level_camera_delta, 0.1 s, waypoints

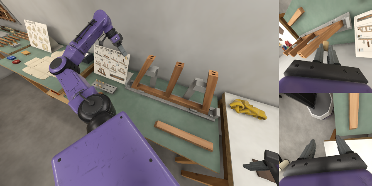R 418 461 -57, -23 97 -12, 38 20 90, 68. L -105 363 600, 48 87 -15, -39 36 85, 18. Base. Head 52 54. Camera 743, 0 81 59, 100 0 0

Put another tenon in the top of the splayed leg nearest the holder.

R500499500501500500500 L605452474514461516482 B500500500 E498500
